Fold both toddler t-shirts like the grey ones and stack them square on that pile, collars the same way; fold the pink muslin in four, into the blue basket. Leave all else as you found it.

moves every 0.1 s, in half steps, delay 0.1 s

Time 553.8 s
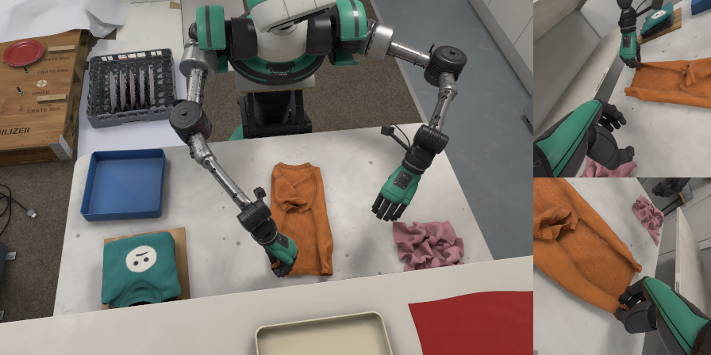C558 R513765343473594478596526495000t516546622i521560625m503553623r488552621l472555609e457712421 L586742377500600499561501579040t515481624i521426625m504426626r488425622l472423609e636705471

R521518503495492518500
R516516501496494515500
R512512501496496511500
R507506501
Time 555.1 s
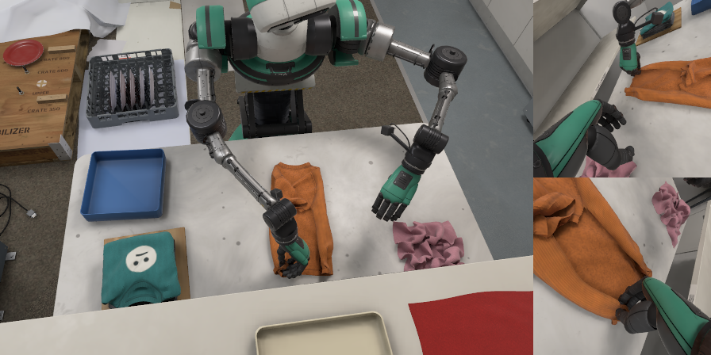C558 R518769343461587471591541499000t516546622i521560625m503553623r488552621l472555609e466712421 L586742377500600499561501579040t515481624i521426625m504426626r488425622l472423609e636705471

hold
R504498500501500497500t502522488m501495498r500501500
R510496502500502491500t501512494i499487496m501498499r500503500l500502500
R512496503500500487500t499493501i499499499m501507501r500508500l500506500
R512496503499500483500t499489503i500499500m500506502l501506500
R514494502499500479500t499482503i500506500m500512502r500511500l500510500
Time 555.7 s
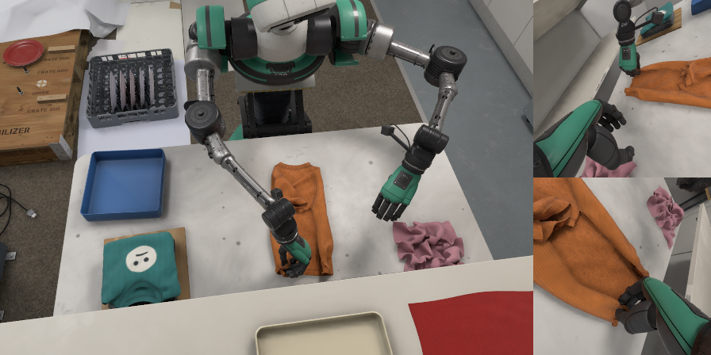C558 R520769343465589472593536499000t516545622i521560625m504554624r488555621l472557609e465712421 L586742377500600499561501579040t515481624i521426625m504426626r488425622l472423609e636705471

R516494501500500478500t499488502i500503500m500505501r500504500l500504500
R516490501499500479500t500490500i500507500m500507500r500507500l500507500
R518486505500500480500t500491500i500509500m500508500r500509500l500509500e480502500
R512478506499500485500
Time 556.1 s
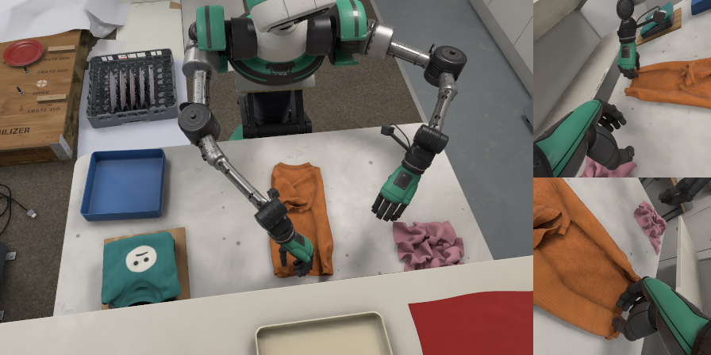C558 R524767344480594471598520498019t515529624i521563625m504564625r488563621l472565610e460715421 L586742377500600499561501579040t515481624i521426625m504426626r488425622l472423609e636705471

R509476505499500489500i500505500l500506500
R504484503
hold
hold
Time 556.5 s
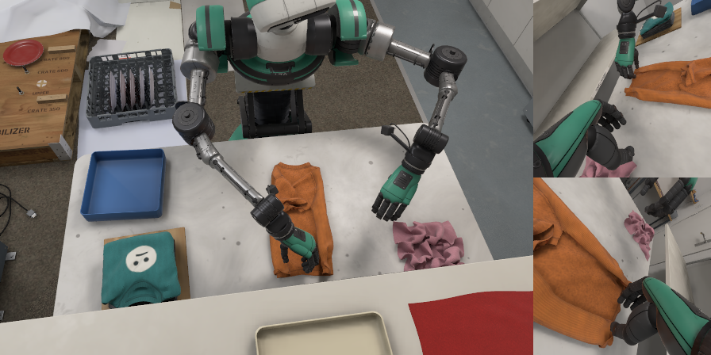C558 R526763344488595471599512498034t515522625i521571625m504571626r488572621l472573610e457714421 L586742377500600499561501579040t515481624i521426625m504426626r488425622l472423609e636705471

hold
R497492504501502497500t500497500i500503500m500503500r500503500l500503500 L497498504
R494482507503506496500 L494500507500498500500
R490470511506512493500 L491500513500496500500
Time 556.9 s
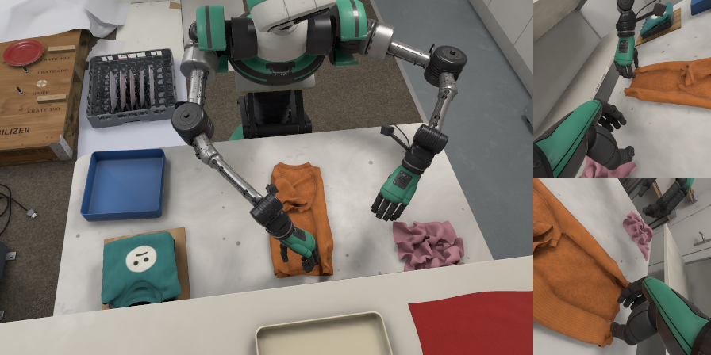C558 R526762345488595472599511497037t515521625i521573625m504573626r488574621l472575610e456714421 L585742377500600499561501579040t515481624i521426625m504426626r488425622l472423609e636705471

R485460516508516489500 L488502517500496500500
R482456522509520487500 L483504521500496500500
R479460526511522486500 L482504522500496500500
R476468529512524488500 L482502522500494500500
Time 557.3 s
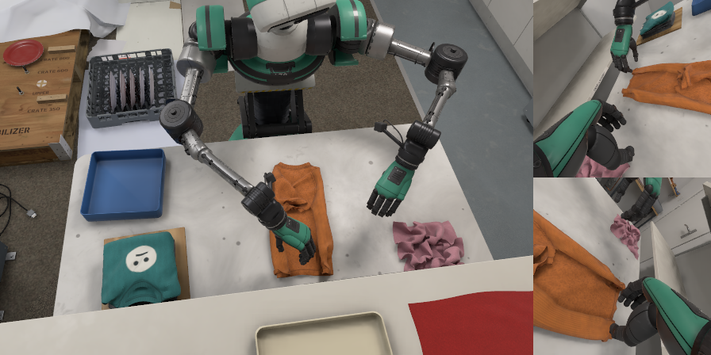C558 R523754349493597479599504484040t515519625i521574625m504574626r488575621l472577610e449713422 L582743381500600499559501581040t515481624i521426625m504426626r488425622l472423609e637705473

R476478533511526490500 L479502521500494500500
R475486536508528494500e442492518 L478504519500494500500
R472488540506528495500 L480504518
R470488543507528497500 L480504518502496499500
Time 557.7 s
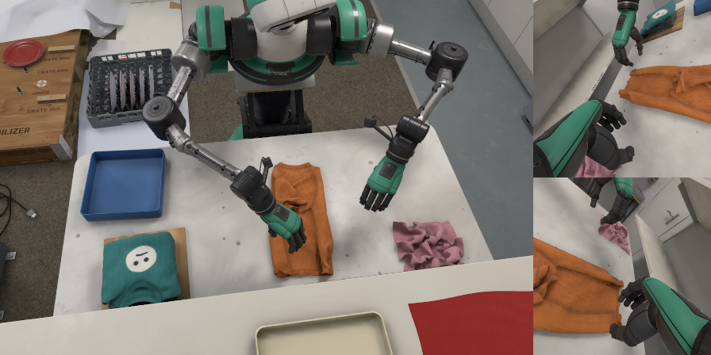C558 R517750356496599486594499465040t515519625i521574625m504574626r488575621l472577610e437712425 L578743385500600499555501583040t515481624i521426625m504426626r488425622l472423609e638705475

R469490546509530496500 L477504517
R468490549509530496500 L476504516500498500500
R465492552507528497500 L476506516500498500500
R463494557507528497500 L476506516
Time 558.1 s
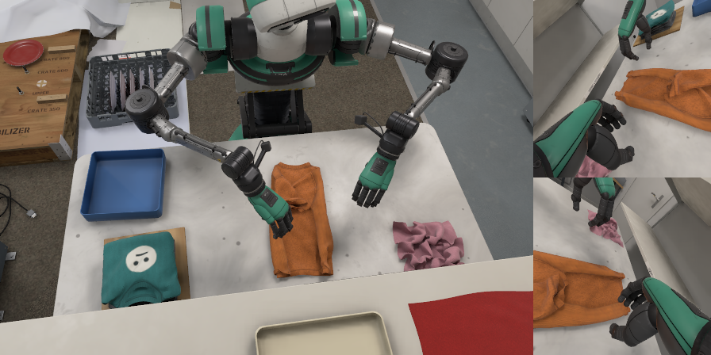C558 R510747367497600493584499445040t515519625i521574625m504574626r488575621l472577610e425711430 L573745388500600500553500585040t515481624i521426625m504426626r488425622l472423609e638705475

R461494558507528497500 L476504516500498500500
R464496555507526497500 L477504513
R469498550507522497500 L480504509500498500500
R477500540505516497500 L484504508
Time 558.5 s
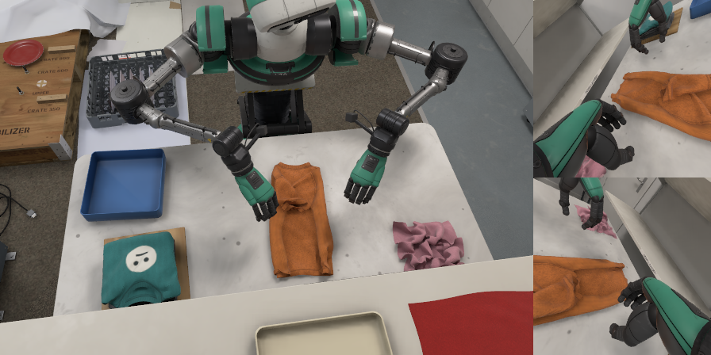C558 R502746379499600498571499429040t515519625i521574625m504574626r488575621l472577610e414711438 L568746391500600500552500585040t515481624i521426625m504426626r488425622l472423609e638706475

R483498526504510498500e482490518 L489502505
R493498512
hold
hold
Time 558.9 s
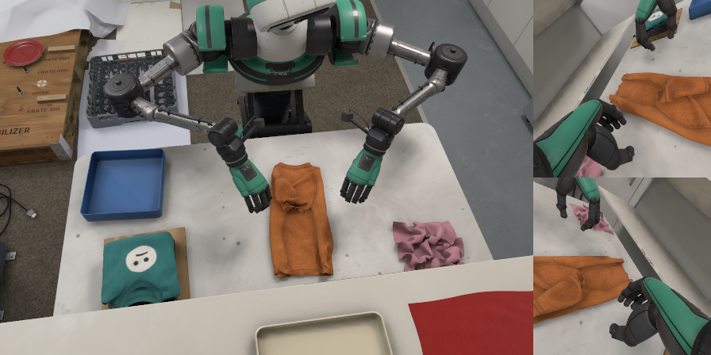C558 R499746384500600500566500425040t515519625i521574625m504574626r488575621l472577610e409709442 L566746392500600500552500586040t515481624i521426625m504426626r488425622l472423609e637706474

hold
R500500500500502500500 B499500500
B491500499
B476501497
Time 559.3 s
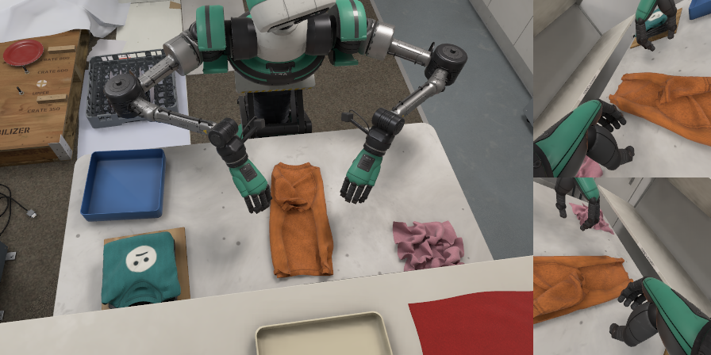C558 R499746384500600500566500425040t515519625i521574625m504574626r488575621l472577610e409709442 L566746392500600500552500586040t515481624i521426625m504426626r488425622l472423609e637706474

B461502495
B452503494
B450503493
B456503494
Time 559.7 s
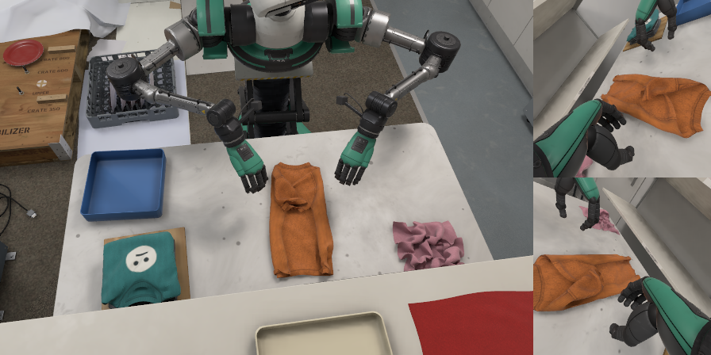C558 R496746402500600500564500424040t515519625i521574625m504574626r488575621l472577610e407709458 L563746409500600500553500585040t515481624i521426625m504426626r488425622l472423609e636706487

B468502496
B484501498
R499504494
hold
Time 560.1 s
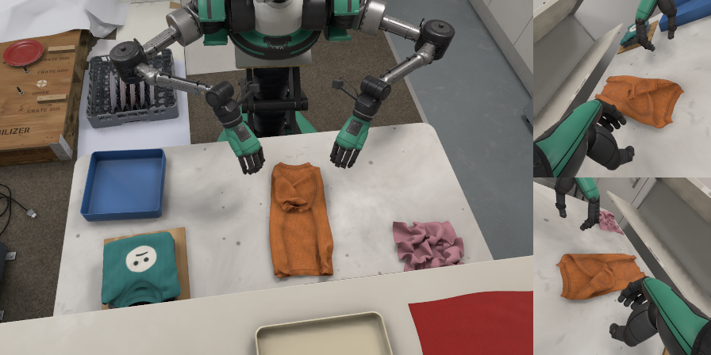C558 R495746414500600499564499423040t515519625i521574625m504574626r488575621l472577610e406709474 L562746420500600499554500584040t515481624i521426625m504426626r488425622l472423609e635706500

hold
hold
L500496504
hold
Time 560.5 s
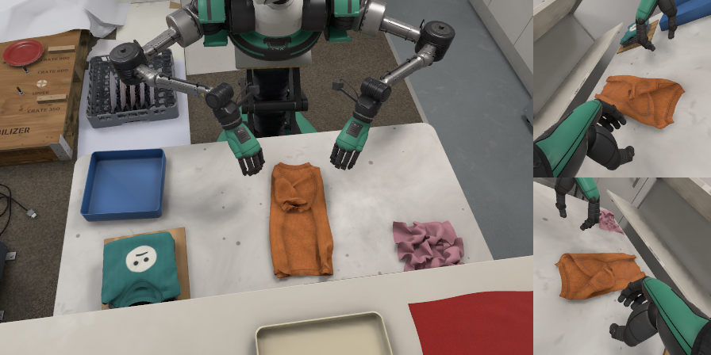C558 R495746413500600500564500423040t515519625i521574625m504574626r488575621l472577610e406709474 L562746420500600500554500584040t515481624i521426625m504426626r488425622l472423609e635706500

hold
hold
hold
R507500506t500501500i500499500m500499500r500499500l500499500 L495502503t500499501i500501500m500501500r500501500l500501500
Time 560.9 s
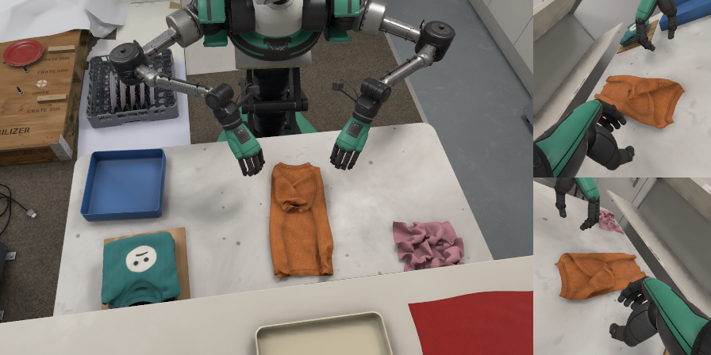C558 R495746413500600500564500423040t515519625i521574625m504574626r488575621l472577610e406709474 L562746420500600500554500584040t515481624i521426625m504426626r488425622l472423609e635706500

R515504508 L488506503498498501500
R526510512497502499500 L480512505t500499500
R532514516496502497500 L477516507496498502500
R538518520496502497500 L472520507495498503500
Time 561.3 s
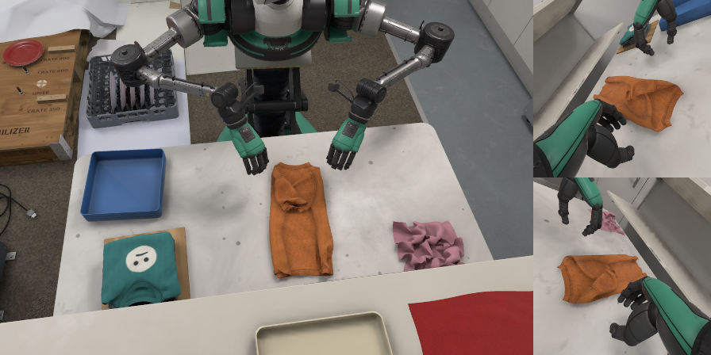C558 R499748415501600499563499422038t515520625i521573625m504573626r488574621l472576610e407710473 L559748420500600499553501585038t515480625i521426625m504426625r488426622l472424609e634707499

R538524520496504497500 L469522508495496504500
R538528520496504495500 L470526507495496504500
R535530517496504495500 L473528508495496503500
R532532516496502497500 L475532508495496503500
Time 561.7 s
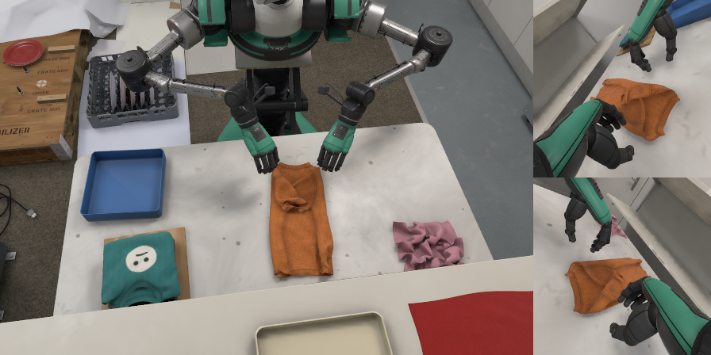C558 R507753419503600496561495421038t515520625i521573625m504573626r488574621l472576610e410713471 L552754421497600495551506586038t515480624i521426625m504426625r488426622l472424609e634709497

R527534514495502498500 L477532507
R524536513494502496500 L483530506497498504500
R518534509496502495500 L486528504496498502500
R512526506e505510497 L491522504496498502500
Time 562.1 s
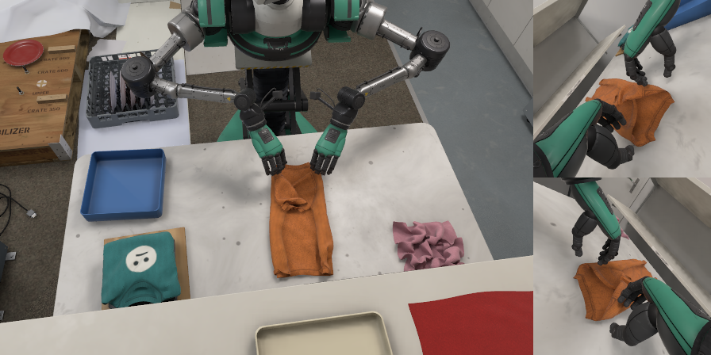C558 R513761422505600493559491420038t515520625i521573625m504573626r488574621l472576610e413718469 L548760422496600492549509587038t515480624i521426625m504426625r488426622l472424609e632712496

R506518504497502499500e504504498 L493514503
R504508503
R501502502
L500500500
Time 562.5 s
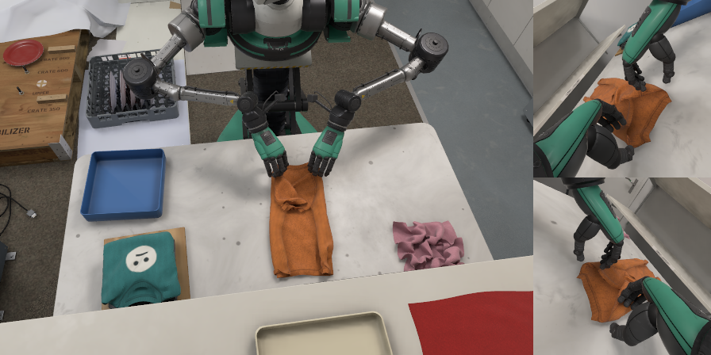C558 R514764423506599491558489420038t515520625i521573625m504573626r488574621l472576610e414720469 L546763423495599491548510587038t515480624i521426625m504426625r488426622l472424609e632714496

L500500500
R500500500 L500500500
R498508501503500501500 L501506502
R498516501505500502500 L501514502502500499500
R499520503505500502500 L503518501504500498500
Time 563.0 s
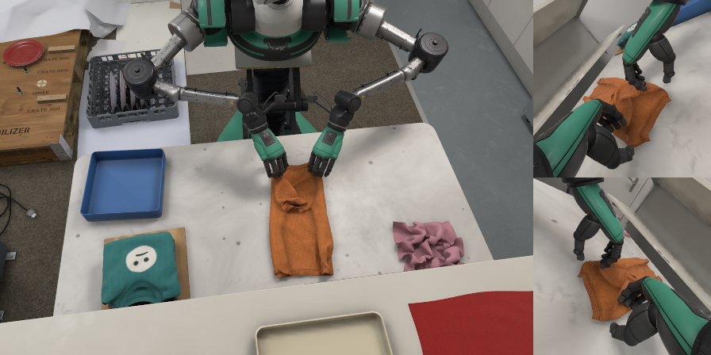C558 R514766423506600492559491419038t515520625i521573625m504573626r488574621l472576610e414720469 L547764423495600491548510587038t515480624i521426625m504426625r488426622l472424609e632714496

R499518503504500503500 L501518502503500496500
R498510501 L501510502
hold
hold
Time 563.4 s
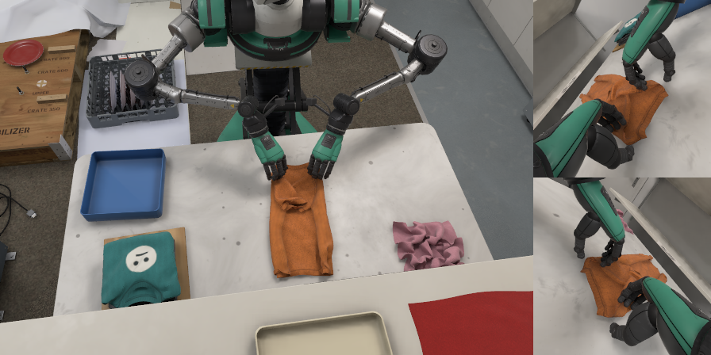C558 R513769423504600495559493419038t515520625i521573625m504573626r488574621l472576610e414721469 L547767423497600493548508587038t515480624i521426625m504426625r488426622l472424609e631715495

L500500500
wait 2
R500504500 L498504501
R500508500 L498506501
R500510500 L500506500
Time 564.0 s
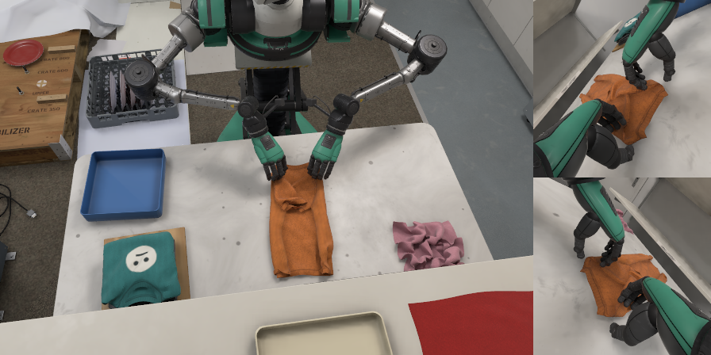C558 R513770423504600495559493419038t515520625i521573625m504573626r488574621l472576610e414721469 L547768423497600493548508587038t515480624i521426625m504426625r488426622l472424609e631716495

R500510500 L500504500
R500510500 L500502500
R500506500 L500502500
R500506500 L500502500
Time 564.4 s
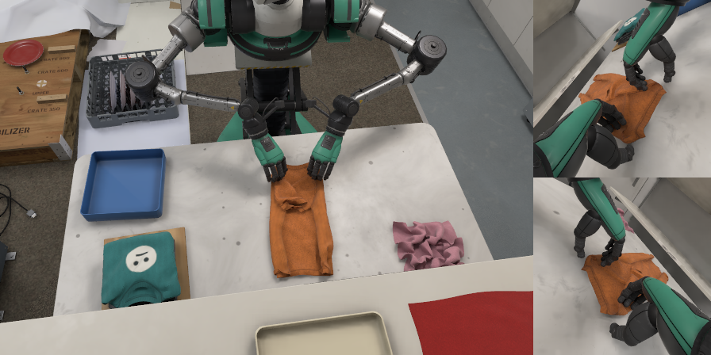C558 R513771423504600494559493419038t515520624i521573625m504573625r488574621l472576610e414722469 L547769423497600493548508587038t515480624i521426625m504426625r488426622l472424609e631716495

L500502500
L500502500
L500504500
hold
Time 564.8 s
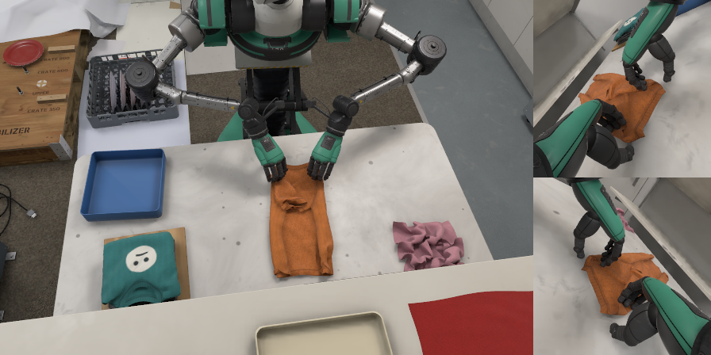C558 R513771423504600495559493419038t515520624i521573625m504573625r488574621l472576610e415722469 L547769423497600493548508587038t515480624i521426625m504426625r488426622l472424609e631716495

hold
L499502498
L499504498
hold
Rm500501499
hold
Lm501500500
Rt501501500
Rt500502500i500498500m500499501r500498500l500499500 Lt500498500i500502500m500502500r500502500l500502500
Rt500503500i500499500m500501501r500495500l500495500 Lt501496500m500501500r500506500l500506500
R502504499t501509498i500496499m500499500 L499504498t501490498i500505499m500503499r500506500
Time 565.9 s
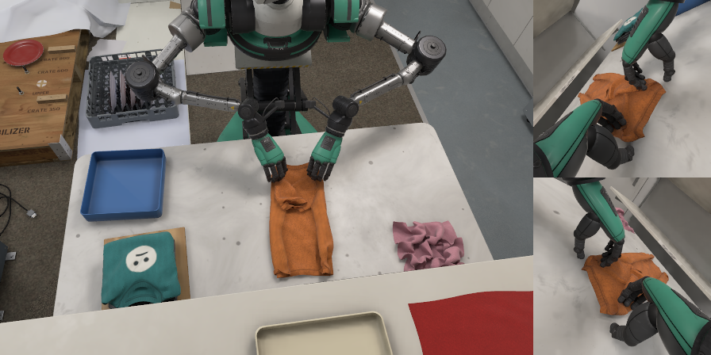C558 R513771423504600495559493419038t515520624i521573625m504574625r488574621l472576610e415722469 L547770423497600493548508587038t515480624i521427625m504427625r488426622l472424609e631716495

Rt502519496i499492498m500496499r500496500 Lt502482496i500509498m500505499r500505500l500505500
R503504496t502519495i499491498m500495499l500498500 L499502498t501483496i500510498m500506499r500503500l500503500
Rt502522493i499488497m500493498r500498500l500498500 L499502498t502479493i500513497m500507498r500503500l500503500
Rt502520492i500487497m500492498r500497500l500497500 L499502498t501483494i500512497m500507498r500504500l500504500
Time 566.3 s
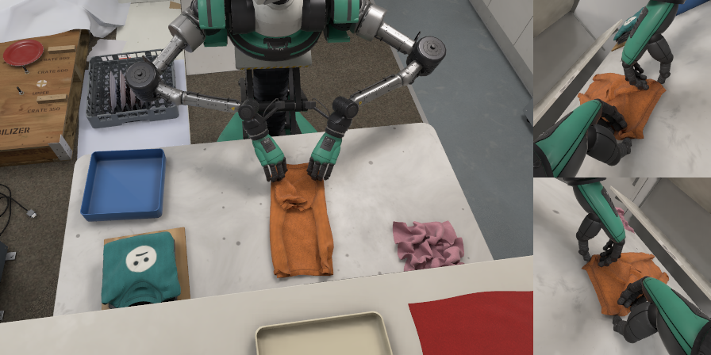C558 R514772422504600495559493419018t516536621i520566624m504570624r488569621l472571610e415722469 L546770423497600493548508587016t516465621i521435624m504432624r488433622l472431609e631717495

R502502499t501514495r500496500l500496500 L499502498t501489496m500507499r500504500l500504500
R501502497i500492498m500495500r500496500l500496500 L499504498t500495499i500506499r500504500l500504500
R501504497t500508497i500491498m500496500r500496500l500496500 L499504498m500505500r500504500l500504500
R501504497i500490498m500496500r500496500l500496500 L499504498r500504500
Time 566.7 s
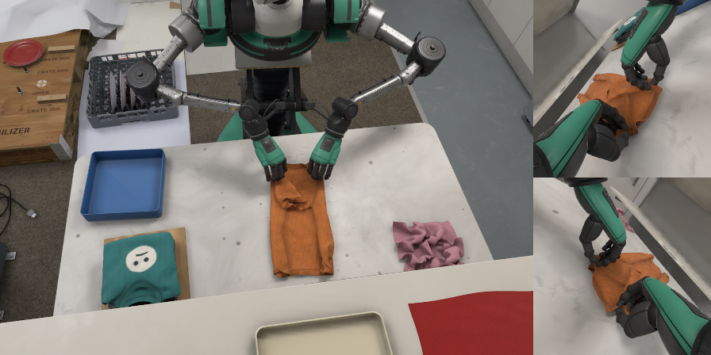C558 R514772422504600494559493419001t517546618i521561623m504564623r488565621l472567610e415722469 L546770422497600493548508587002t517456619i521441623m504437624r488437621l472435609e631717494

R501504497t500508497m500496500r500496500l500496500 L499504498i499506498m500505499r500504500l501503500
R501504497t500510496i500489497m500496499 L499504498t500493498i499507498l501503500
R501506497t500511496m500496499r500497500l500498500 L499504498t500492497i499508498m500505499
R501506497t500514494i499488496m500495499l500498500 L498504496t501488495i500510497m500505499
R501506497t501516493i499486495m501495499r500498500 Lt501484493i500512496m500507498r500502500l500501500
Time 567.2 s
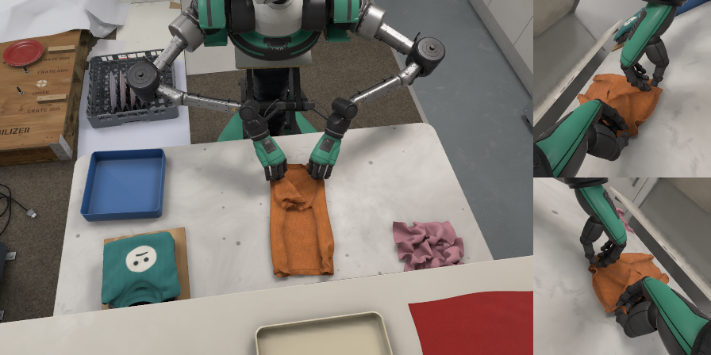C558 R514772422504600494559493419000t518545619i521560624m504561623r488560621l472562610e416723468 L546770422497600493548508587001t517456620i520441624m504440624r487442622l473440610e630717494

R501506497t501516492i499485495m501494498r500498500l500498500 Lt501483492i500513495l500501500
R500506496t501517492 L498506496t501482492i499514495m501507498r500502500l500502500
R500506496i499484494m500494498 Lt501481491
R500506496t501518491m500494498r500499500l500499500 L500504496i499515494
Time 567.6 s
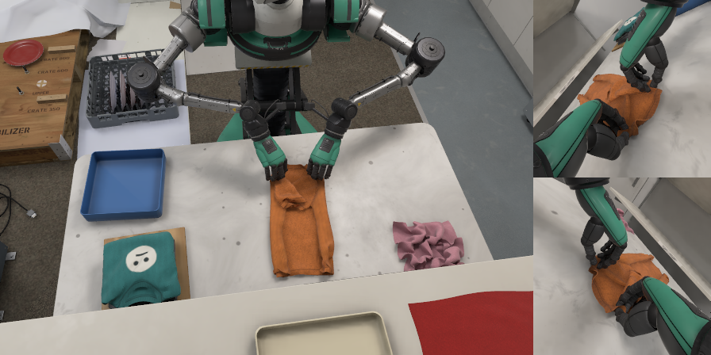C558 R515772421504600494559493419000t518546620i521560625m505560624r488557621l472559610e416723468 L546770421497600492548508587000t517456620i521441624m504441624r487444622l473442609e630717493

R501506497m500493498r500499500l500499500 Li499516494m500508497r500502500l500502500
R501504497i499483494 Lt501480491
Rt501519491r500499500l500499500
R499506498r500499500 Lt502480490i500517493
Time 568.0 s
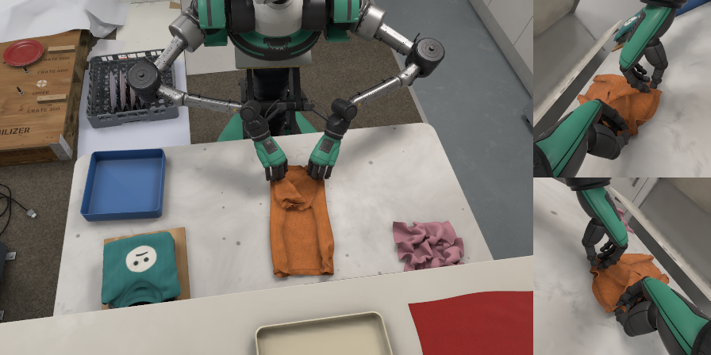C558 R515771421504600494559493419000t517545620i520560625m504559624r488556621l472558610e416723468 L545770421497600493548508587000t517455621i520441625m504442624r487446622l473444609e630717493

R499506498i500482493m500493497r500498500l500498500 Lt502480490m501509497r500501500l500501500
Rt501520490
Lt501479490
Rt501520490 L500506500i498518493r500501500
Rr500499500 Ll500501500
Ri498481493l500499500 Lt501479489m500509496
Rm501496499 Lt501478489i498519493r500501500
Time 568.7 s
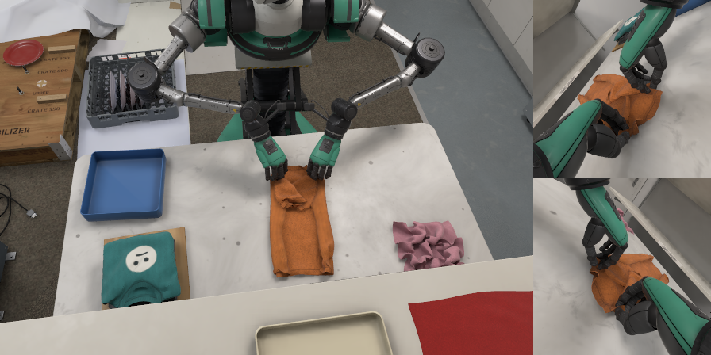C558 R515771421505600494559493419000t518547621i521560626m504555623r488554621l472556610e416723468 L545770421497600492548508587000t518456621i522441625m505442625r487447622l472446610e630717493

hold
Rt502521490
Rt502521489i500480492m500496498r500499500 Lm500510496r500501500l500501500
Rl500499500 Li500519492
Rt502521489m500495498 Lt502477488r500501500
Lr500501500
Li498519492
hold
R497506499i501479492
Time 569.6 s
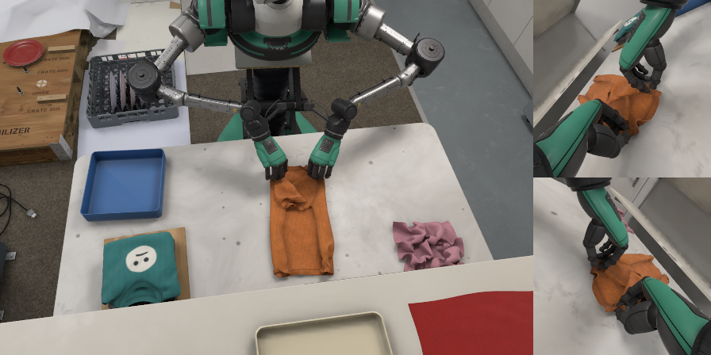C558 R515771421505600494559492419000t517547621i519560626m504554623r488553621l472554610e416723468 L545770421497600492548508587000t517456622i520441626m503443625r487449622l472447609e630717493

R494502501 L505502502
R491496504 L508496507
R493490514r500499500 L506490517503498501500
R495486522503498501500 L501484526503498501500
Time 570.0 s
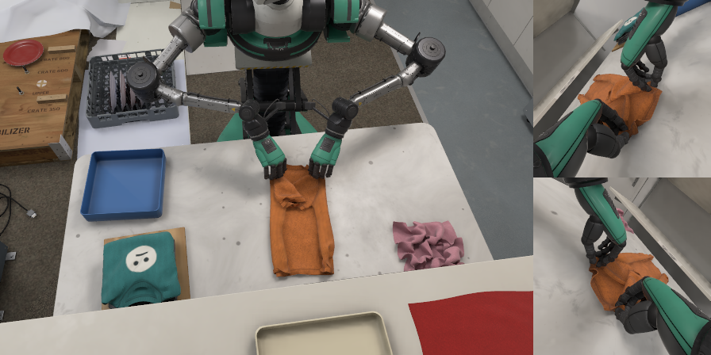C558 R514771422504600495559493419000t518547621i522560626m504554623r488553621l472554610e415722468 L546769422497600493548508587000t517456622i519441626m503444625r487449622l472447609e630717494

R498484534504496500500t501522489l501499500 L499484536504498500500
R498486538507498501500 L499486540508498498500
R498486528509498500500m500496498 L498484529508498498500
R500482513t501522488i498478491m500495498r500499500 L500480513506498499500
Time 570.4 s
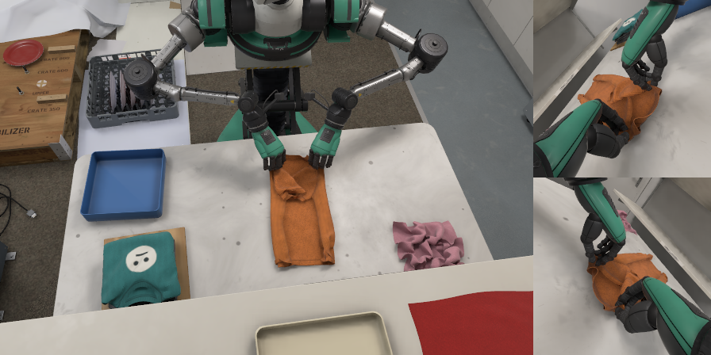C558 R513768429504600498560496420000t518548621i522561626m504553623r488552621l473554610e413721470 L546766430497600497547504588000t517456622i519441626m503444625r487449622l472447609e632715497

R500472500504498500500 L498472501504498500500
R498462492504498500500l500499500 L498464492504498500500
R498456487504498500500 L498458487
R499458485 L498458486504498498500
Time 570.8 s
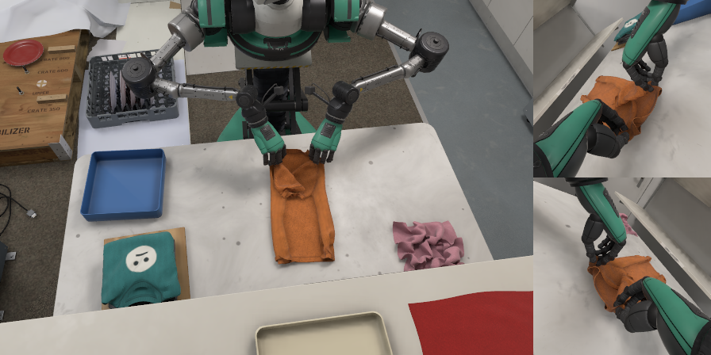C558 R513761429504600502561499421000t517548621i525559626m504553623r488551621l473553610e413719469 L546759429497600500545501589000t517456622i519441626m503444625r487449622l472447609e632713496

R499460485503498501500e505478491 L499460483
R500464480504498500500e505478491 L498466481504498500500
R500468476504498500500 L500468478
R500472471504500500500 L498472472504500500500
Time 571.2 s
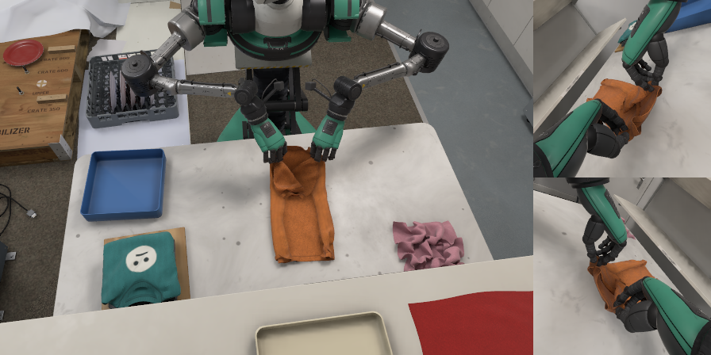C558 R513753425504600505562501422000t517548621i525558626m504553623r488551621l473553610e414714467 L545751426497600503544499590000t517456622i519441626m503444625r487449622l472447609e630711492

R498474468504500500500 L498474468504498500500
R498476463504498498500 L499476465504498500500e484486476
R498478463504498498500 L501478464e483486479
R500482462504498500500 L499482465503498501500e483492479
